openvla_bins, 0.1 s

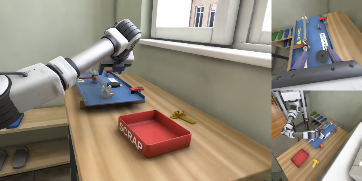R -98 -74 758, -33 39 86, 92 -7 38, 66. Camera 213, 5 -96 -29

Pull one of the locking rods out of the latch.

116 126 125 128 128 128 153
